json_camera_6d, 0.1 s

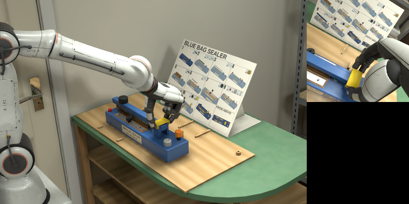R 29 64 1737, -3 82 57, 79 -32 52, 49, tips 22 30 177, 34 101 178, 9 100 177, -14 61 79, -32 59 72. Base. Camera 960, -5 -90 -44
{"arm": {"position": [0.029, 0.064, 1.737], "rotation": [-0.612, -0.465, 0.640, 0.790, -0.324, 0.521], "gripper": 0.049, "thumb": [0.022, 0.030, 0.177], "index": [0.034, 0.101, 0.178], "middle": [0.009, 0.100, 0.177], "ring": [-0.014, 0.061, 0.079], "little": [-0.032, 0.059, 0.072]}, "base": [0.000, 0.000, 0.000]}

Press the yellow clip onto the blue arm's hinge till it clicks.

{"arm": {"position": [0.028, 0.065, 1.737], "rotation": [-0.613, -0.465, 0.639, 0.789, -0.323, 0.522], "gripper": 0.036, "thumb": [0.022, 0.029, 0.177], "index": [0.034, 0.100, 0.178], "middle": [0.009, 0.099, 0.177], "ring": [-0.015, 0.061, 0.079], "little": [-0.031, 0.059, 0.072]}, "base": [0.000, 0.000, 0.000]}
